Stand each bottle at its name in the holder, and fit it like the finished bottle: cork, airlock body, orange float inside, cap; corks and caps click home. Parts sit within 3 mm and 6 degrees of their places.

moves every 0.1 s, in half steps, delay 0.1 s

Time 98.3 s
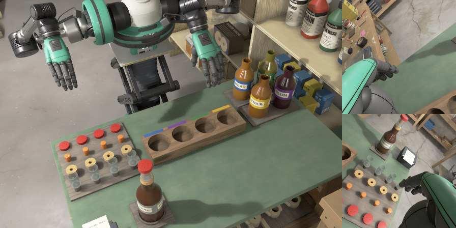C547 R404687476501600500543499410096t515488623i521606624m504606625r487607622l472604602e343695536 L518681465500600500458500591096t515512623i521394624m504394625r487393622l472396602e547665556

R500502500 L500502500
R500502500e498494508 L500502500e502494502
Re495488512 Le502488504
Re493482518 Le502480508
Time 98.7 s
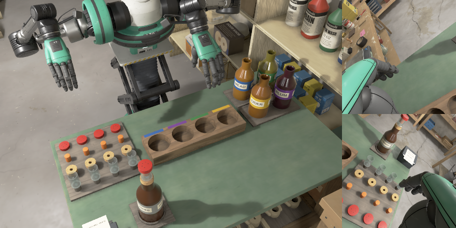C547 R404687476501600499543499409096t515488623i521606624m504606625r487607622l472604602e342693537 L518681464501600500458500591096t515512623i521394624m504394625r487393622l472396602e548663556

Re493484518 L500506502e504484506
Re493478520 Le502478508
R500502500e491476522 Le504474508
Re493478522 Le502478508
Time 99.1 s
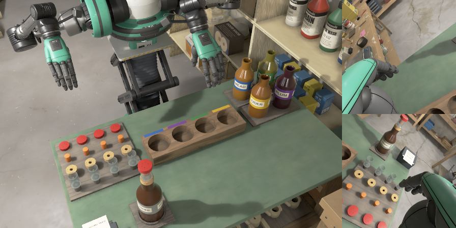C547 R404687476501600500543499409096t515488623i521606624m504606625r487607622l472604602e341691540 L518681465500600500458500591096t515512623i521394624m504394625r487393622l472396602e548660558

Re493476522 Le502476508
Re493474522 Le502474508
Re495476520 Le502476508
Re495474520 L500500500e502476508
